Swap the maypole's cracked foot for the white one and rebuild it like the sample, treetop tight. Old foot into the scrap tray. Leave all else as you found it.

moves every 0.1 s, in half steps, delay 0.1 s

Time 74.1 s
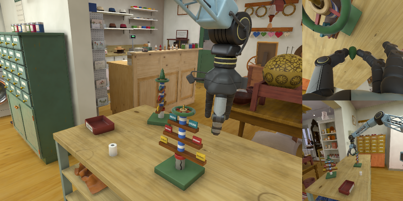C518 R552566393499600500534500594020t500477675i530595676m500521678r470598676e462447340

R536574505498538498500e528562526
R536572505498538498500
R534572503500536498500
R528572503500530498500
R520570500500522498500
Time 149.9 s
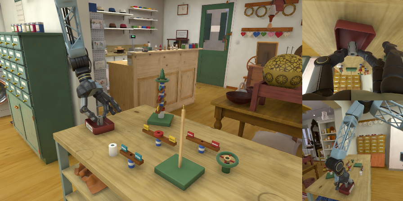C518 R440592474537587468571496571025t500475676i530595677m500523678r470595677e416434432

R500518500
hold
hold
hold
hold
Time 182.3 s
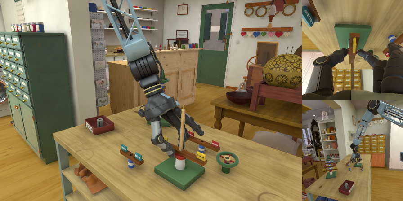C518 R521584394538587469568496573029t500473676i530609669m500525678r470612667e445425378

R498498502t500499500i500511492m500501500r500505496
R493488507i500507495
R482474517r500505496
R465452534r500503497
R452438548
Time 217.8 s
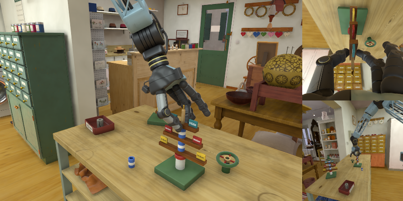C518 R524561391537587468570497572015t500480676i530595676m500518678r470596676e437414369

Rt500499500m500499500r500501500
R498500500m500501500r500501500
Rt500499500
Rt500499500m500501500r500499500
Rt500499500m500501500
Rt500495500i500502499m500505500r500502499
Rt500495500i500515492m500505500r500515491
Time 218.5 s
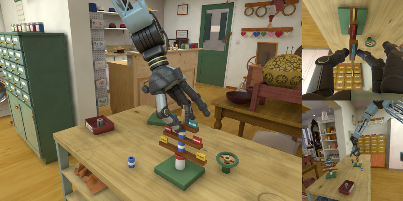C518 R524562391537587468570497572020t500477676i530595676m500521678r470596676e437414369

Ri500520489r500517490
Ri500520488r500516490
Ri500515489r500514490
Ri500510492r500512491
R497494504t500498500m500501500
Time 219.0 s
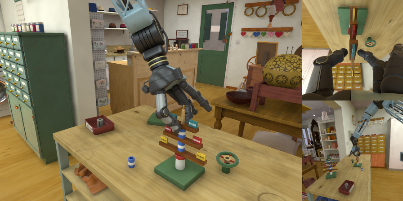C518 R524562391537587468570497572029t500473676i530619662m500525678r470618663e437414369

R490484510i500505496r500505496
R475466524t500499500m500501500
R460446539
R450438547i500502498
R446444547e456464504
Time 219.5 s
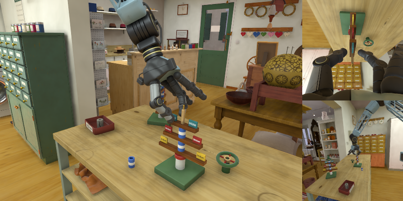C518 R518554397537587468569496572031t500471676i530623659m500526678r470624657e432409370

R444472534e469476504
R443510521i500503497
R443548509
R443576499
R445592491
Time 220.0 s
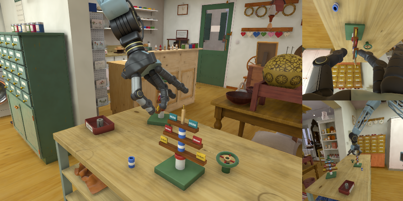C518 R504554403537587468570496572031t500471676i530623659m500526678r470624657e425404373

R445596487500502500500e528532534
R445594491e532536535
R445594491e531540539
R449586490e528540542
R455576491e525538538
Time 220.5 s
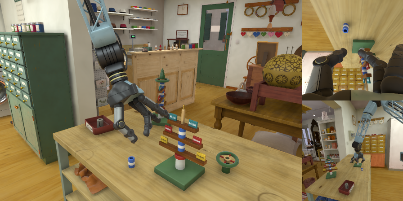C518 R490578401537587468570497571031t500471676i530622659m500526678r470624657e431413382

R467556494
R476538495
R488520498
hold
hold
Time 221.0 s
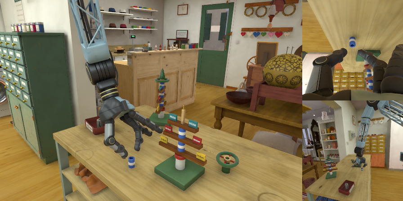C518 R483589400537587468570497571031t500471676i530622659m500526678r470624657e436420389

hold
R500510500
R500520500502502500500
R500534500
R500538500
R500534500
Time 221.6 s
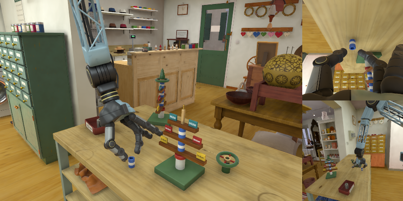C518 R484593399536588468571496570031t500471676i530622659m500526678r470624657e438422391

R500522502
hold
R500502500
hold
Rt500504500i500502498m500496500
Rt500506500m500495500
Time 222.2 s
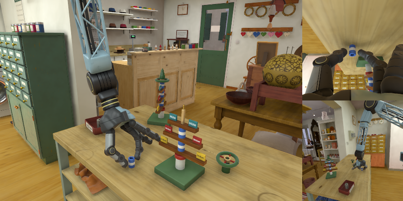C518 R483598400536588468571496571031t500471676i530622659m500526678r470624657e440427393

Rm500495500
Rt500506500m500495500
Rt500505500m500495500
Rt500502499m500497499
Rt500504498i500501499m500493497r500498502
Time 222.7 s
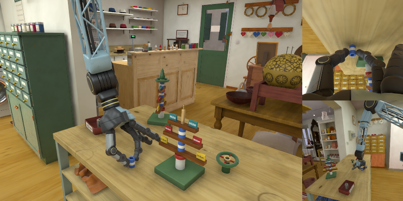C518 R484598400536588468571496571019t500478676i530621660m500520678r470624657e440426393

Rt500507497i500497503m500489495r500494505
R500490500i500493506m500489496r500491508
R500474500t500508497i500492506r500492507e491480486
R500446500i500492506r500492506e474458475
R500414498i500493505r500492506e454436463
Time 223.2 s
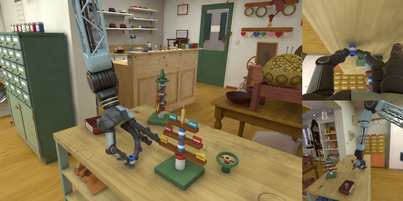C518 R483596400536588468571496571017t500479676i530615665m500519677r470617664e439425392

R507392497i500494504e442422452
R517384495e442424444
R538392491e450438441
R559402489t500507498i500497502r500499500e462454444
R574408486e475468448
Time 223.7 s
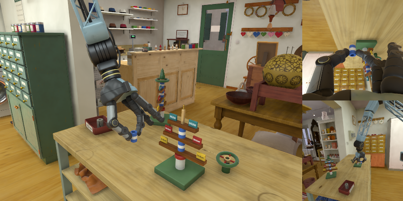C518 R487571399537588469571496571017t500479675i530607671m500519677r470609670e426408380

R580412485e483476452
R583414483r500495503
R583414483r500493504
R581416483
R576420484
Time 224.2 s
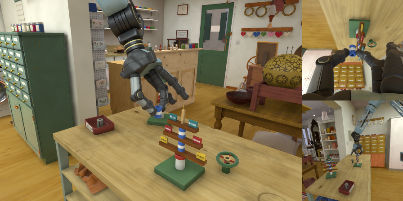C518 R507548395536588469571496571017t500479676i530605672m500519677r470604673e422401368

R568432487r500497501
R553448490e506502479
R536474493r500497501
R522500494r500496501
R508512500
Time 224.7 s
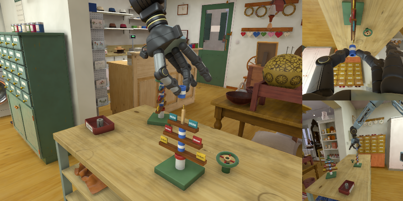C518 R522533391536588468571496570017t500479676i530605672m500519677r470598675e422401362

hold
R500502500
hold
hold
R500510502
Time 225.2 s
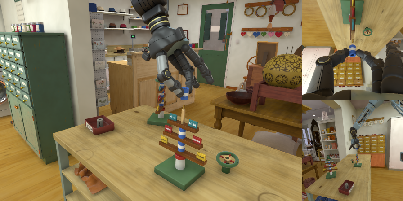C518 R524535391537588468571496571017t500479676i530605672m500519677r470594676e423402363

R500520502
R500528502
R500534500
R500544500
R500558500
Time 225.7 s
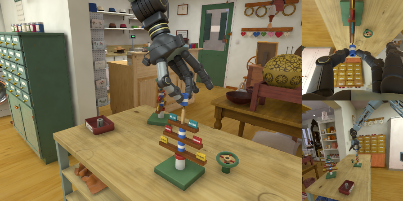C518 R524540392536588468571496571017t500479676i530605672m500519677r470595676e426404364

R500560500
R498550500e525522509
R498534500
R498520500
R500510500
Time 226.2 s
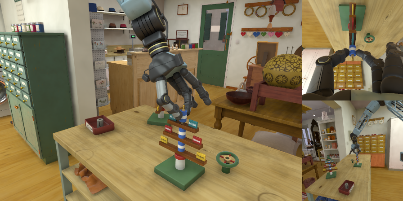C518 R523553392536588468571496571017t500479676i530605672m500519677r470595676e432409367

hold
hold
hold
Rt500504499m500495499
Rt500499500m500499500
Rm500501500
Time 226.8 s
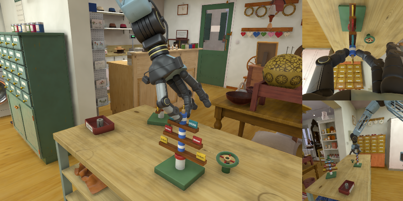C518 R523554392537588468571496571017t500479676i530605672m500520678r470595676e432410368

Rt500499500
Rt500499500m500501500
Rt500498500i500501499m500501500r500502499
Rt500494500i500502498m500505500r500504498
Ri500511492m500505500r500516492
Ri500514490r500520489
Ri500515489r500516490
